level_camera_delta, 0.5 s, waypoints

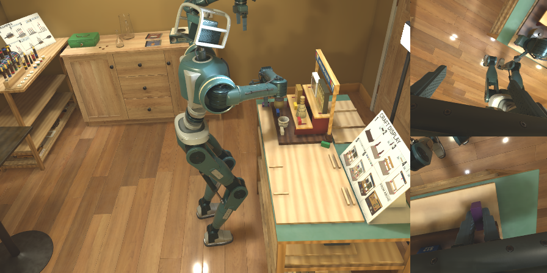R 264 1156 1850, 0 100 0, 2 0 100, 15. L 147 741 2058, 0 100 0, 21 0 -98, 110. Base. Camera 2014, -5 59 80, 100 9 0

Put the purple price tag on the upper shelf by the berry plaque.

R486419510500500500495 L500501500 B500500500
